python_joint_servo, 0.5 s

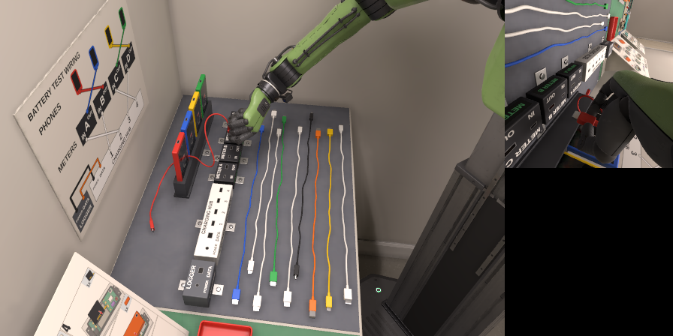R joints -35 54 69 35 -28, 325 -538 90, 75 -43 -50, 45 89 -9, 4, tips 18 33 107, 19 59 108, 6 45 63, -10 44 55. Torso joints 880. Base. Camera 669 215 824, -34 -60 -73, -87 49 0
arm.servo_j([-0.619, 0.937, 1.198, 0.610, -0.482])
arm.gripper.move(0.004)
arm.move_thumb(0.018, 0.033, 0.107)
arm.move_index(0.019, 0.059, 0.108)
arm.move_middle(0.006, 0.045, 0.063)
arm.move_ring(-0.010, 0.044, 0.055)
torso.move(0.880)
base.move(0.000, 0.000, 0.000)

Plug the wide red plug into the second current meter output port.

arm.servo_j([-0.487, 0.783, 1.013, 0.729, -0.650])
arm.gripper.move(0.000)
arm.move_thumb(0.019, 0.043, 0.102)
arm.move_index(0.020, 0.051, 0.103)
arm.move_middle(0.006, 0.044, 0.063)
arm.move_ring(-0.010, 0.043, 0.055)
